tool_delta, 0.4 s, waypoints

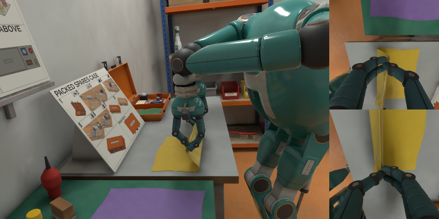R 77 321 863, -2 100 0, -98 -2 18, 0, tips 0 -8 145, 12 3 147, -12 5 147. L 44 322 669, 0 100 0, -98 0 20, 0, tips 0 5 144, 12 -3 146, -12 -4 146. Base. Camera 400, -3 30 95, 100 9 0

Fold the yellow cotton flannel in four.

R502565536499500499501t500530481i500475485m500476486 L502561535499500500500t500473482i500521487m500523487 B500500500
